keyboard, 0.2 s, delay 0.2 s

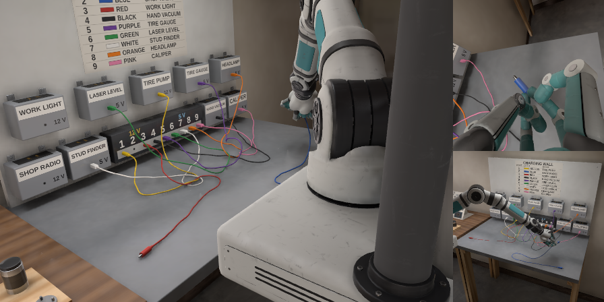R 262 393 1359, 14 68 72, -3 73 -69, 14, tips 0 28 100, 25 -8 108, 7 -1 139, -9 3 141, -25 -8 109. Base. Camera 526, -2 36 93, 100 5 0

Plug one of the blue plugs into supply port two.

> a33 r6 s20 k2 l1 x14
